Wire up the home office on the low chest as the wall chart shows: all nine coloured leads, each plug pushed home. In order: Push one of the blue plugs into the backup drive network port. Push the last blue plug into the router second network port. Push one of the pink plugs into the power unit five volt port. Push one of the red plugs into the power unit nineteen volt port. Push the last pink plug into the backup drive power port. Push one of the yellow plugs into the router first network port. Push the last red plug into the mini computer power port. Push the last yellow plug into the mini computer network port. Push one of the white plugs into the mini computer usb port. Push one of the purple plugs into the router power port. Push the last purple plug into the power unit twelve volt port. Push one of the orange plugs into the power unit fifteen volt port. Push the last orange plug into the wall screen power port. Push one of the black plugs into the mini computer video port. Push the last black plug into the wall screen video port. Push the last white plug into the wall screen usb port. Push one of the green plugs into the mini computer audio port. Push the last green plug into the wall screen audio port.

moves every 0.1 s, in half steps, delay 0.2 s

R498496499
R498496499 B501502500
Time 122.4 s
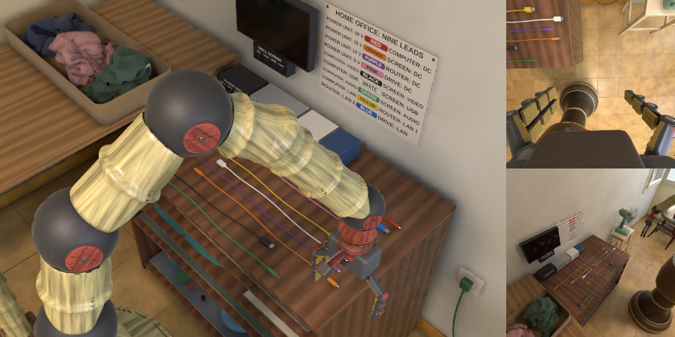C545 R543770424500600500569500427132e477624396

B504508500
B508516500
B513524500
B517532499
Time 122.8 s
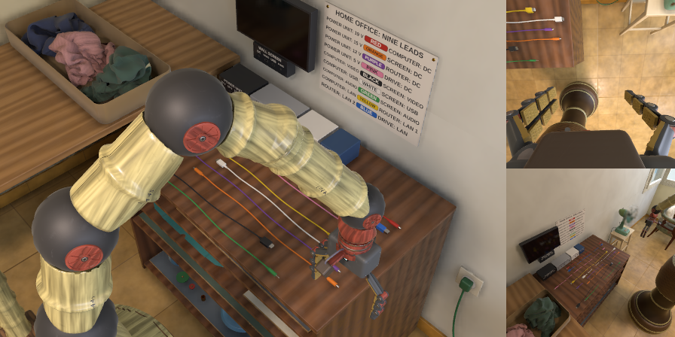C545 R543770427500600501569501427132e476624399

B521539499
B524546499
B527552500
B530557500
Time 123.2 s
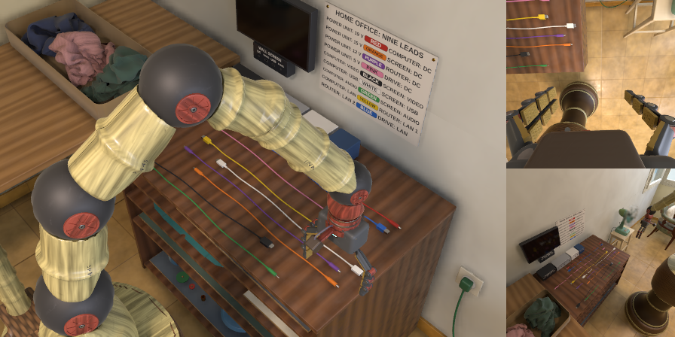C545 R538770444500600500569500427132e472624416

B532561499
B534564499
B534566499
B535567499
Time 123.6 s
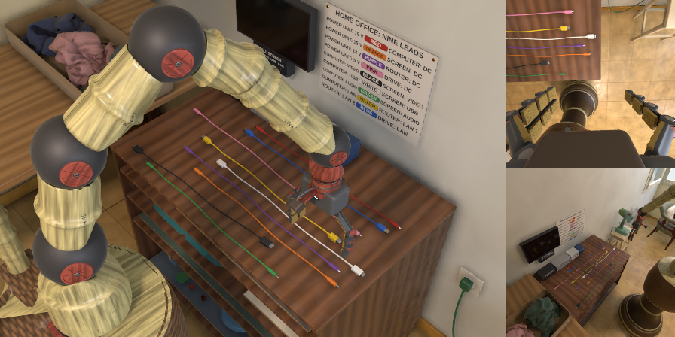C545 R530770474500600500568500427132e464624442

B535567499
B534565499
B533562499
B531559500
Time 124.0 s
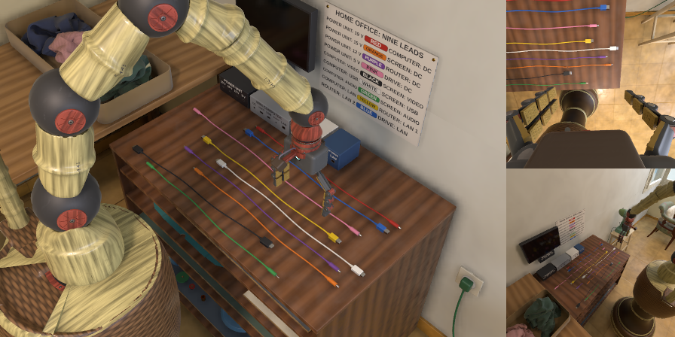C545 R522770503500600500568500427132e456624471

B528555500
B525549499
B523543499
B519536500
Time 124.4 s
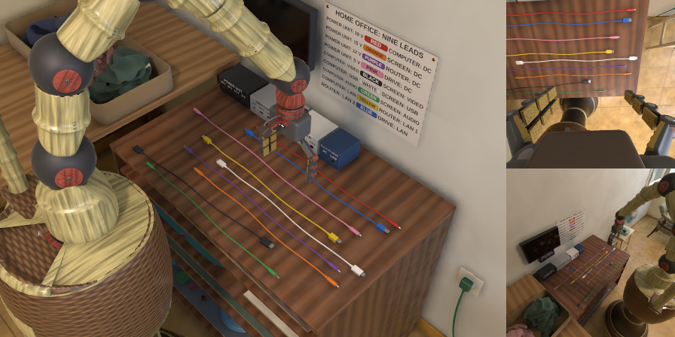C545 R515770526500600500568500427132e449624495

B515528500
B510520500
B506512500
hold
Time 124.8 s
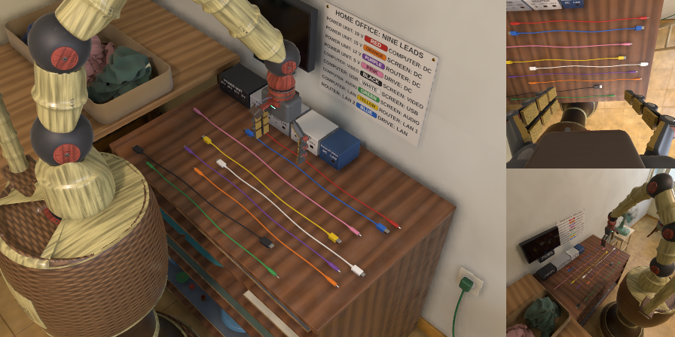C545 R512770538500600500568500427132e446624509

hold
hold
hold
hold
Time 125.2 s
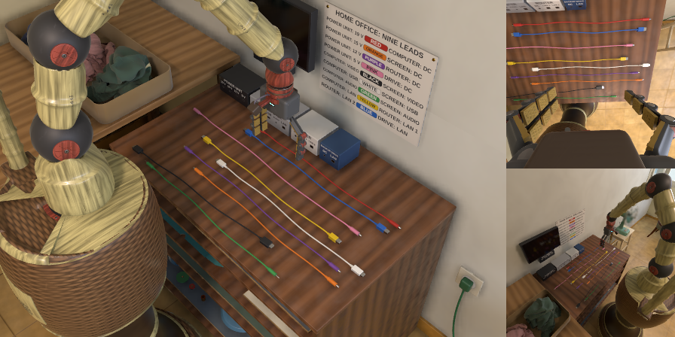C545 R512770537500600500568500427132e445624510

hold
hold
hold
R494500515500492500460
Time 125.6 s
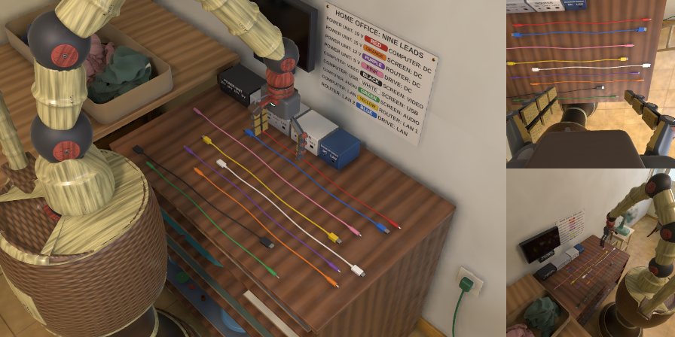C545 R512770538500600500568500427132e446624510

R490504535500484500460
R484510560500472500460
R478514578500462500500
R475518591500454500500
R475516600502452501460
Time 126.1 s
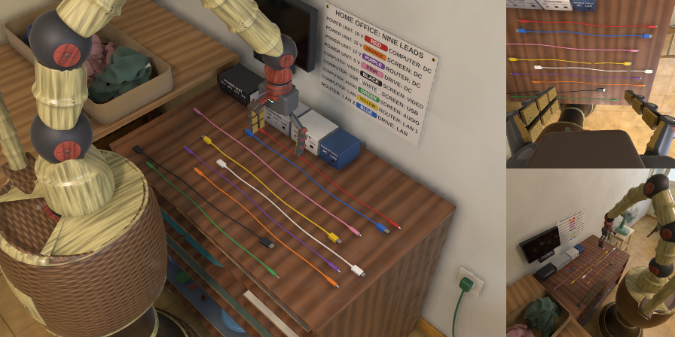C545 R510772546500600500578500437131e446626516

R475518602502450501460
R475518602503450499460
R473518601503450499460
R475518602502450501460
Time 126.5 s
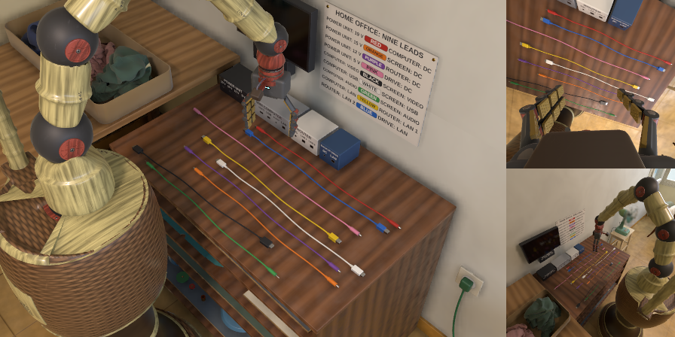C545 R506776567500600499594500467100e447631527

R475518602502448501460
R475520602502448501467
R475518602502450501500
R475518602502450501500
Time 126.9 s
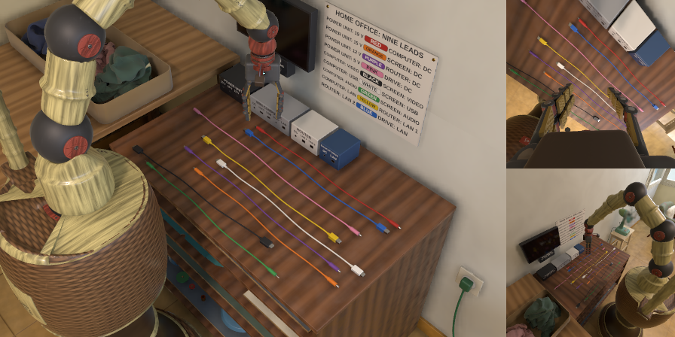C545 R501780588500600499600500503063e447637540

R475518600504450502500
R476518598504450500500
R479516591503454499500
R481514581502460501500
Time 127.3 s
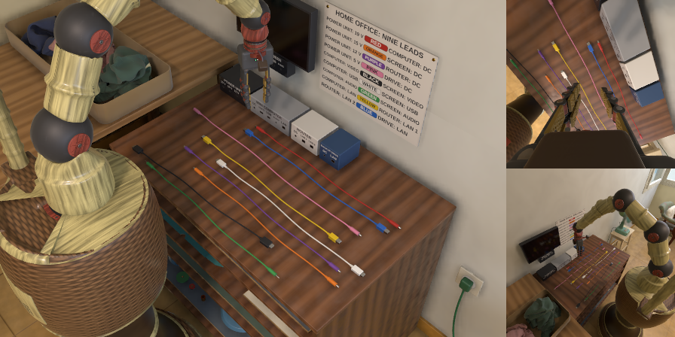C545 R495785612500600499591500542044e446645552

R485508561502470501500
R491506537502480501500
R495500517503490499500
hold
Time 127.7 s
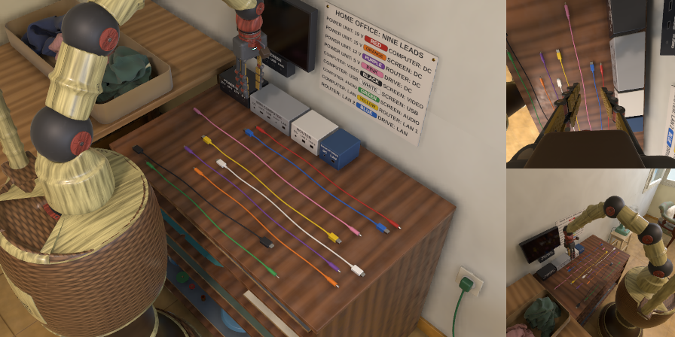C545 R492788625500600499580501560044e445651560

hold
hold
hold
hold
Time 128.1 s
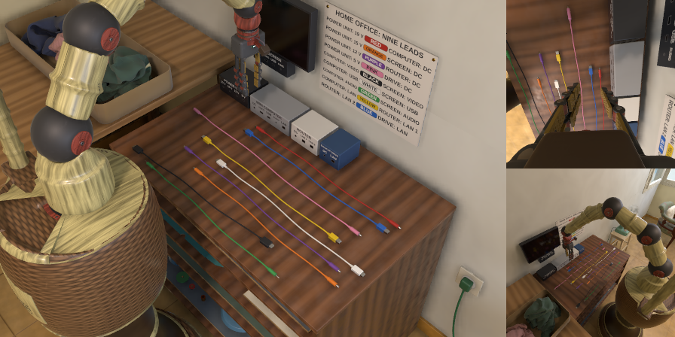C545 R491788627500600500578500562044e445651560

hold
R500494496
R500492494
hold
hold
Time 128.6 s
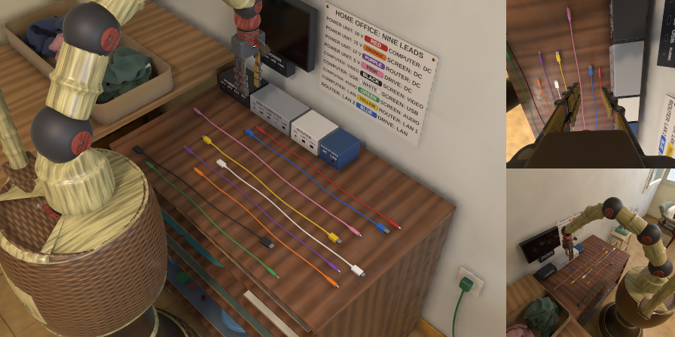C545 R492788627500600500578500562044e445651560

hold
R499500497
R499508497e505520509
R499520497e506534507
R499536497e506548507
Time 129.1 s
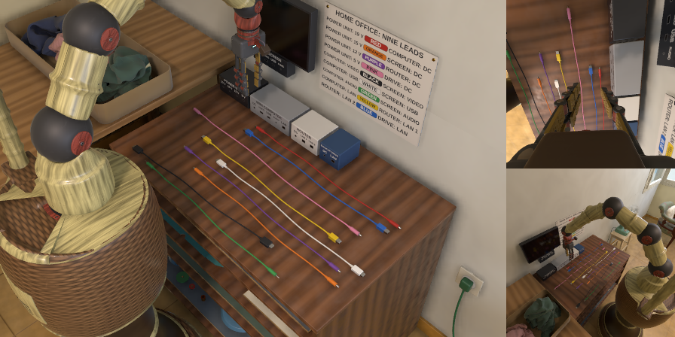C545 R492789627500600500578500562044e445651560

R499546497e507556509
R499544497e507554509
R501538498e506550507
R502532496e506548507
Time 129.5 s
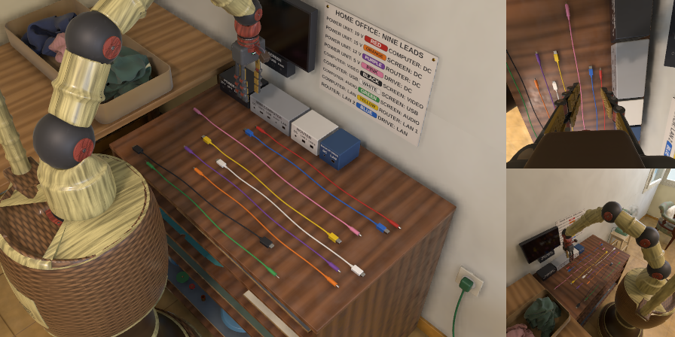C545 R491797627500600500578500562044e445660561

R500532496e506546507
R500528496e504544506
R499534497e506548507
R499534497e506548507
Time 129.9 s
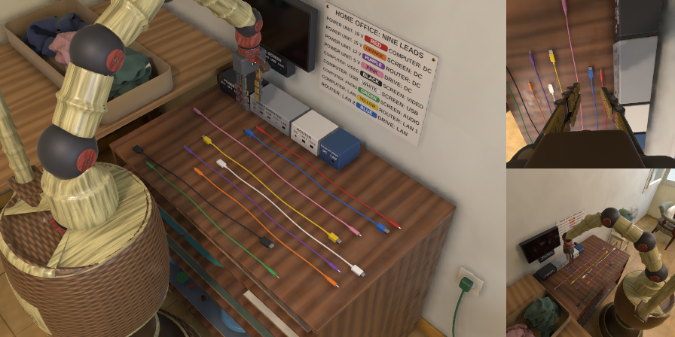C545 R492805626500600500578500562044e445667561

R499532497e506546507
R501528498e504544506
R499532497e506546507
R499532497e506546507
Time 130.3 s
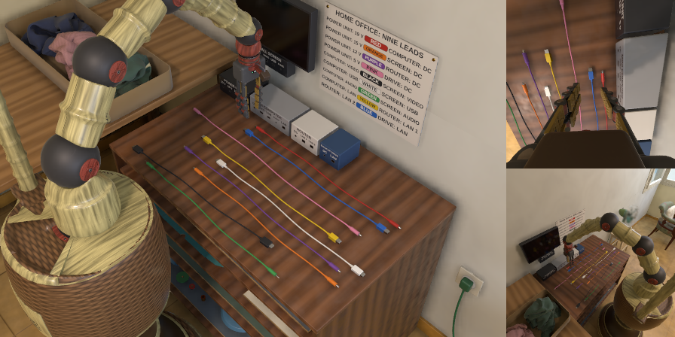C545 R492812627500600500578500562044e445675561

R501530498e506544507
R501526498e505542504
R500528496e505542504
R499530497e504544506
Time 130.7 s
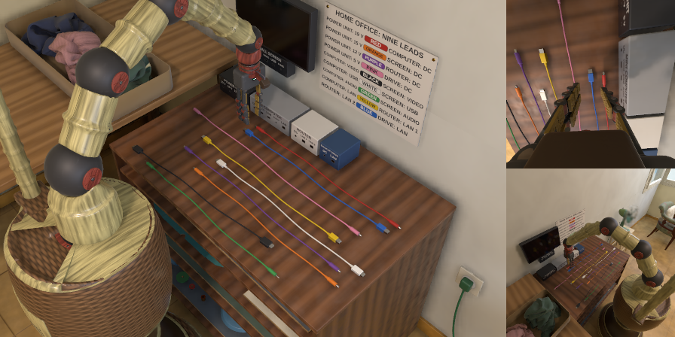C545 R492819627500600500578500562044e445682561

R499526497e505542504
R501512498e503532503
hold
hold
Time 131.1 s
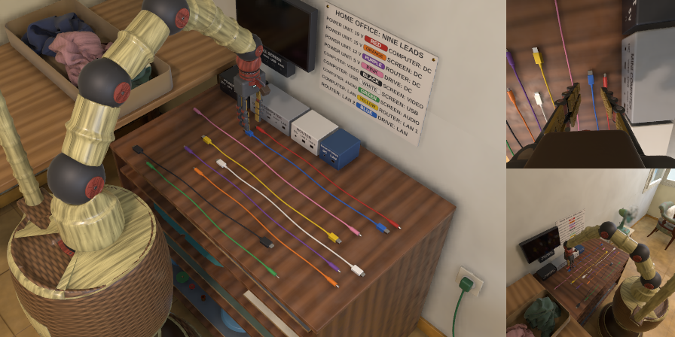C545 R492825626500600500578500562044e445688560

hold
hold
hold
hold
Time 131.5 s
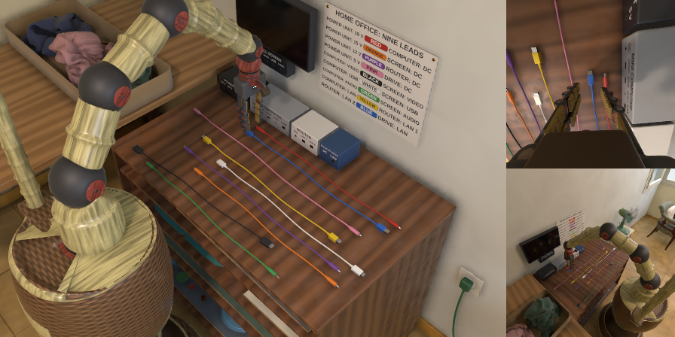C545 R492825626500600500578500562044e445688560

hold
R499510497500496500481
R500524500500492500500
R500538500499490502500
R502540501502490501500
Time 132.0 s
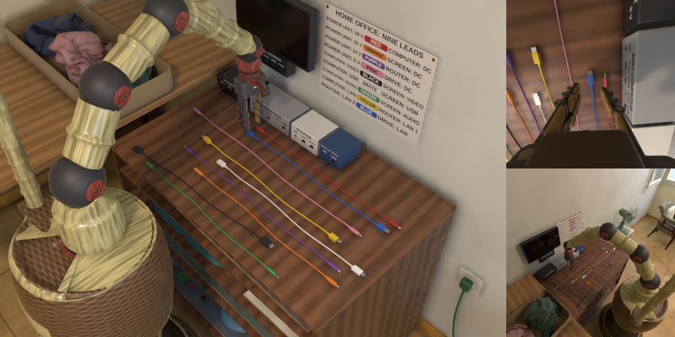C545 R492826626500600500577500564044e445689561

R501536498502492501500
R501524498
R500516500
R499512497
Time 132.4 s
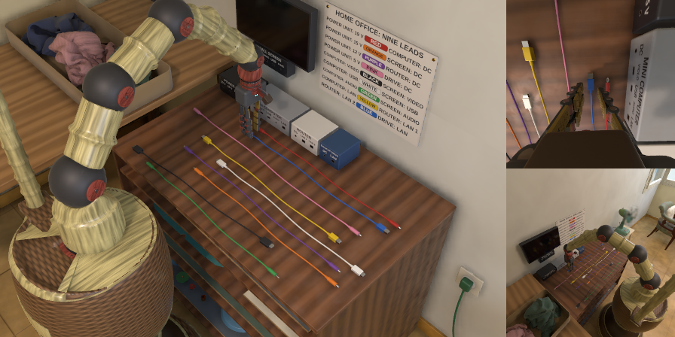C545 R492834627499600500573501568025e447694563

R499506497
hold
hold
R499496497500500500488
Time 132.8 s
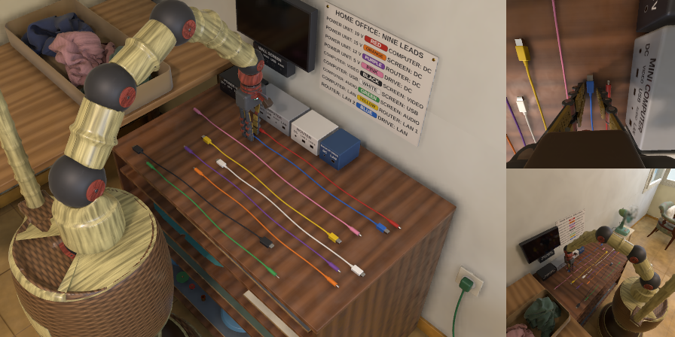C545 R492837627500600500573500568025e448696564

hold
hold
hold
hold
hold
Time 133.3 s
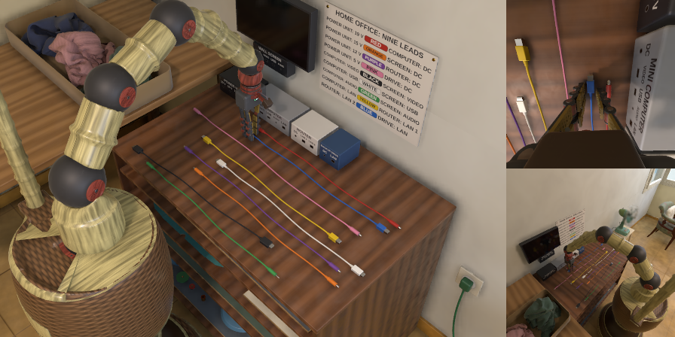C545 R492837627500600500573500568015e448696564

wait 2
R501498498
R501502498
R499508497
R499512497
R499516497
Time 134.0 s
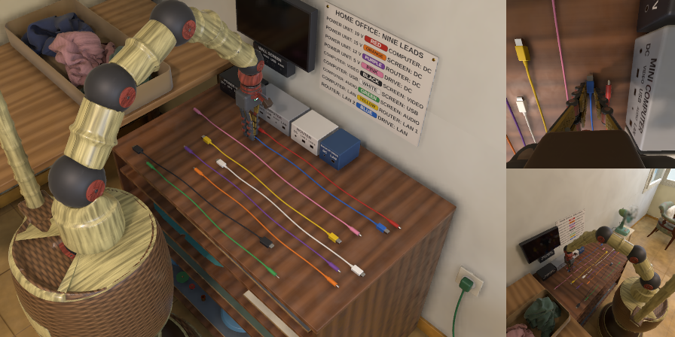C545 R492837627500600500573500568015e448696564

R499516497
R501498498
hold
R499498497
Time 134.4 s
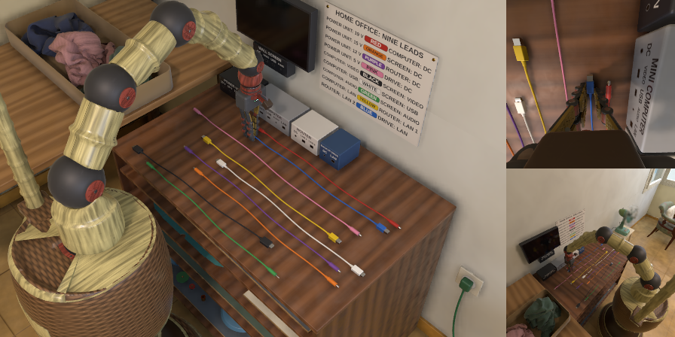C545 R492838627500600500573500568015e448697565

hold
hold
hold
hold
R499500497500500500495
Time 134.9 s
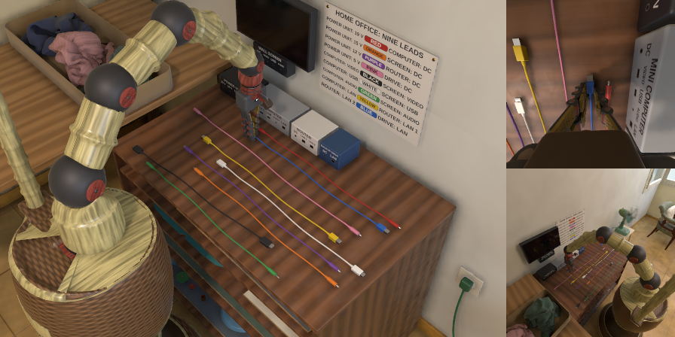C545 R492838627500600500573500568015e448696564

hold
hold
hold
hold
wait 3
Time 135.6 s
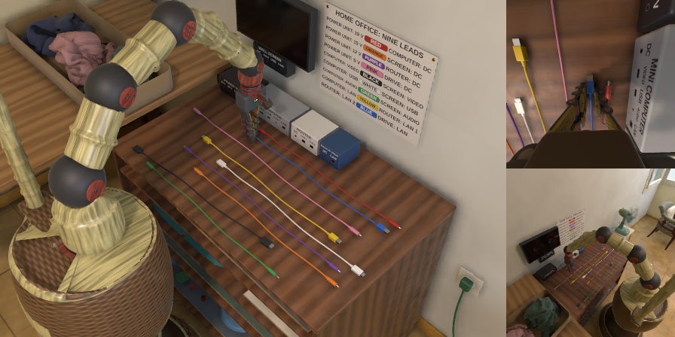C545 R492838627500600500573500568014e448696564

R500482494500502500500
R505462489500506500490
R521442476500520500500
R537434459500534500500
R552434442500548500500
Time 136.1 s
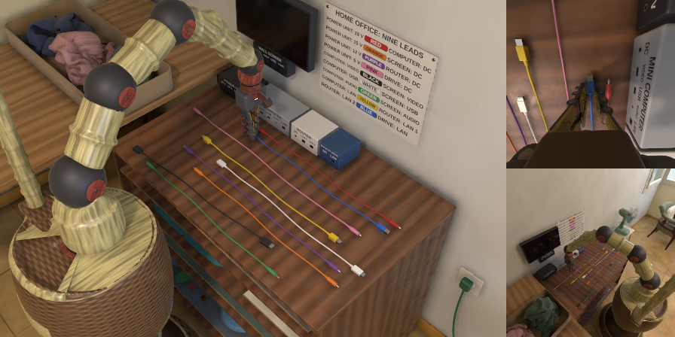C545 R493832625500600500577500564014e447692562

R562440430500558500500
R566456426500562500500
R567474424500564500500
R567490422497564501500
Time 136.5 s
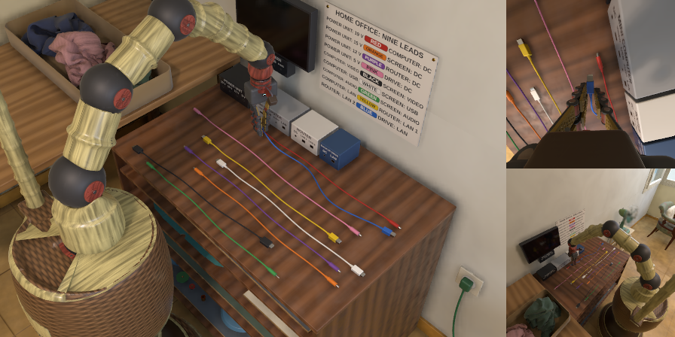C545 R505821612500600501595500530014e451684551

R569496423498564499500
R567498424498564499500
R565498423498564499500
R567498424498564499500
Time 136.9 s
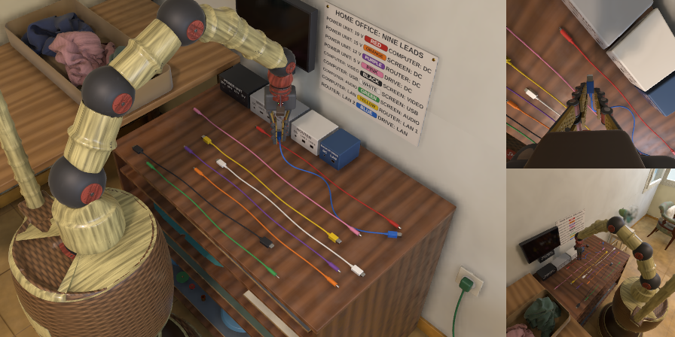C545 R519820597499600500599501485014e458684543

R567500424499564497500
R563502427499560497500
R557504435501554498500
R553522457500542500500
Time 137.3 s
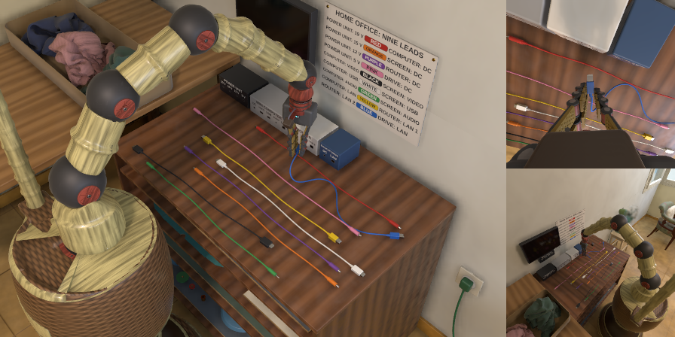C545 R531821583500600500585500448014e465685536

R545542480498530499500
R534556501498516499500
R524550514
R516530518
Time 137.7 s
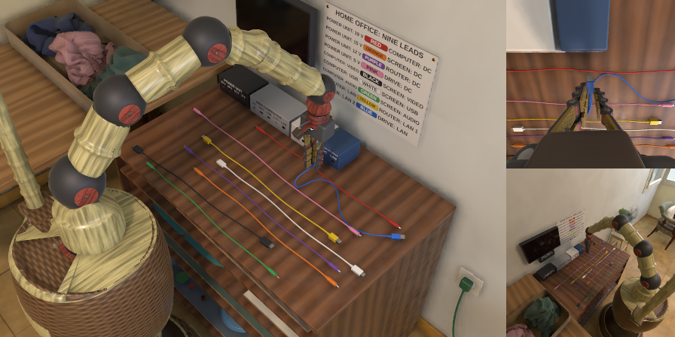C545 R543829576499600500567501426014e473693535

R514510514
R509498510
R506496507
hold
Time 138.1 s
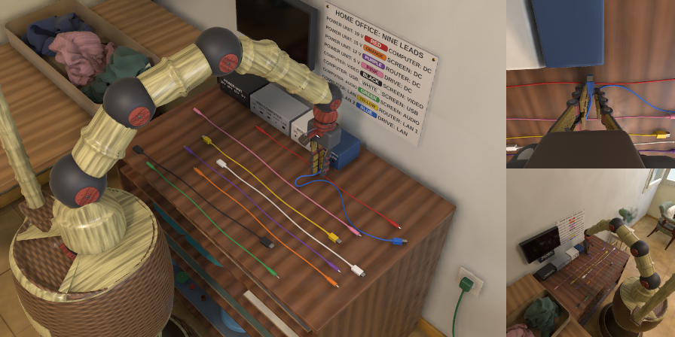C545 R546833579499600500567500426014e475698537

hold
hold
hold
hold
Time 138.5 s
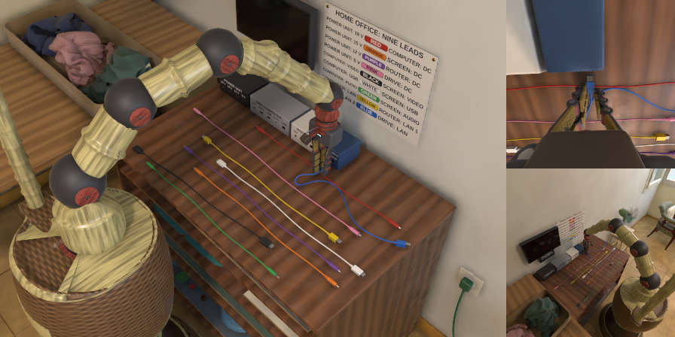C545 R546833580500600500567500426014e475698537

hold
hold
R497498501
hold
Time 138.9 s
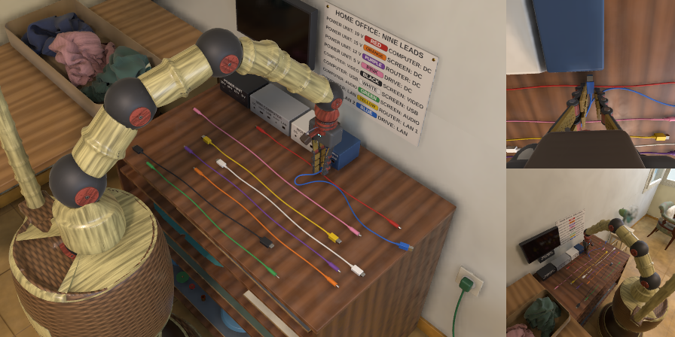C545 R546833580500600500567500426014e475698537

R497496501
hold
hold
hold
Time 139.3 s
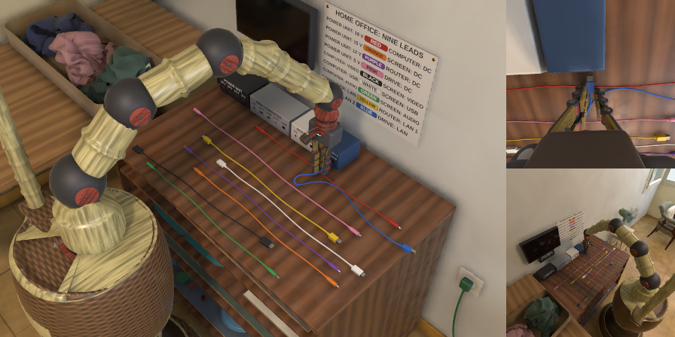C545 R546833580500600500567500426014e475698537

hold
hold
hold
hold
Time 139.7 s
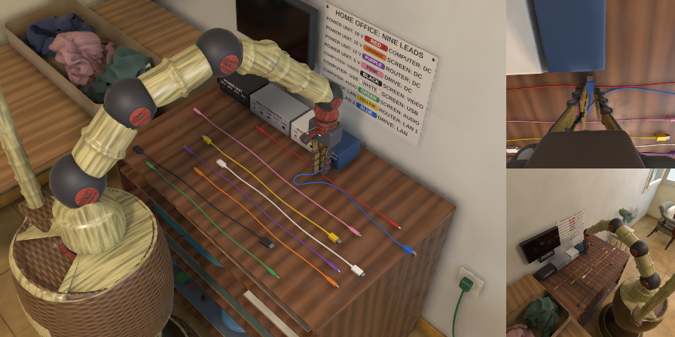C545 R546833580500600500567500426014e475698537

hold
R500496500
R503494503
R506494507
R506494507
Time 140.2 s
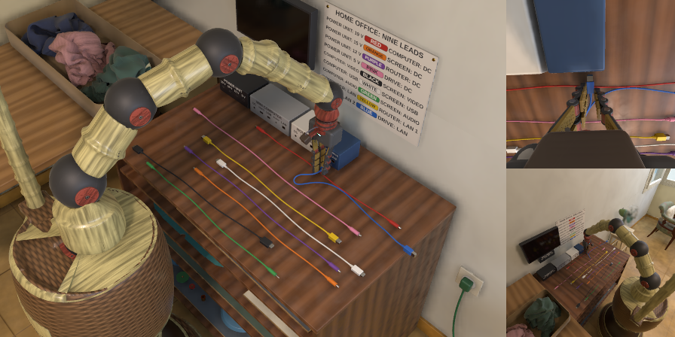C545 R547833580500600500567500426014e475699537

R506494507
R506496507
R506496507
R506498507
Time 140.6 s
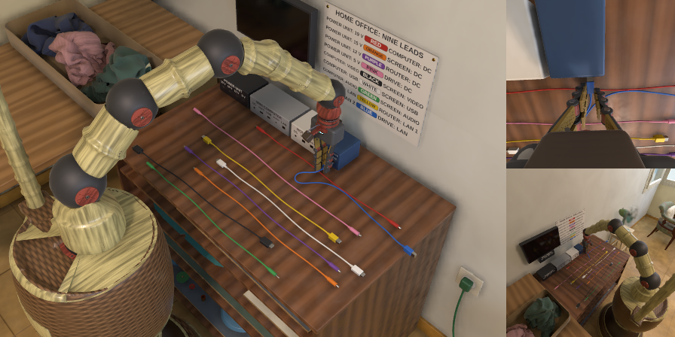C545 R548832582500600500567500426014e476700538

R508494508501500498500
R508494508
R510494508
R511494509
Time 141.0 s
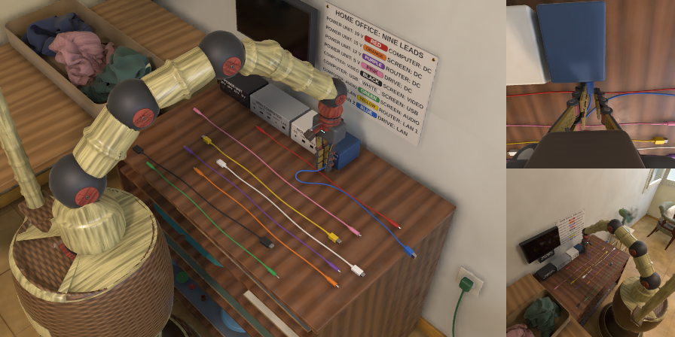C545 R550832583499600500567500426014e477701539

R511492509
R512492512
R512492512
hold
